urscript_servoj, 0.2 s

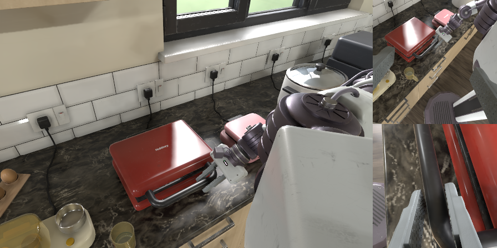R joints 97 133 -139 125 -23 8 -162, 219 -395 974, 63 37 -69, 68 -69 26, 27. L joints 102 43 -38 119 -67 47 -79, 326 35 1481, -17 -83 -54, -96 26 -9, 104. Torso joints 867. Camera 180 51 1574, 16 -76 -63, -97 -22 3
servoj([1.6941, 2.3266, -2.4244, 2.1855, -0.4062, 0.1357, -2.8230]) # right
rq_move(189) # right
servoj([1.7888, 0.7428, -0.6583, 2.0821, -1.1742, 0.8233, -1.3795]) # left
rq_move(0) # left
set_torso([0.867])

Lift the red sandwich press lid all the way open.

servoj([1.6955, 2.3252, -2.4255, 2.1856, -0.4060, 0.1331, -2.8221]) # right
rq_move(213) # right
